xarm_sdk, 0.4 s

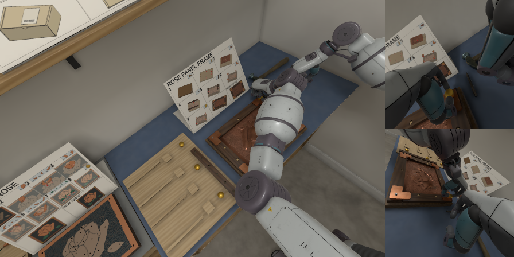R 682 -345 905, 0 0 -100, 53 85 1, 11, tips 24 36 133, 26 81 135, 8 54 93. L 751 -184 850, 5 1 -100, -99 -14 -5, 9, tips 25 -38 132, 27 -79 135, 9 -56 78. Base. Camera 341 328 1607, 52 -16 -84, -52 -84 -16
right.set_servo_cartesian([681.5, -345.4, 905.0, 179.7, 0.1, 148.2])
right.set_gripper_position(81)
right.move_thumb(24.0, 35.8, 133.2)
right.move_index(25.9, 80.9, 135.1)
right.move_middle(8.5, 54.0, 93.0)
left.set_servo_cartesian([750.6, -183.8, 849.9, -177.2, 0.2, -81.8])
left.set_gripper_position(65)
left.move_thumb(25.0, -37.9, 132.5)
left.move_index(26.6, -78.8, 134.7)
left.move_middle(8.8, -56.0, 78.3)
base.move(0.0, 0.0, 0.0)

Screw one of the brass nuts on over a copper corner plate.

right.set_servo_cartesian([681.5, -345.5, 904.9, 179.7, 0.1, 148.2])
right.move_thumb(23.7, 35.4, 133.5)
right.move_index(25.7, 80.9, 135.1)
right.move_middle(8.5, 54.1, 93.1)
left.set_servo_cartesian([751.9, -184.5, 845.8, -177.0, 0.3, -92.8])
left.set_gripper_position(0)
left.move_thumb(26.0, -44.7, 129.7)
left.move_index(27.4, -73.5, 132.8)
left.move_middle(8.8, -56.0, 78.2)
base.move(-0.2, -0.1, 0.0)
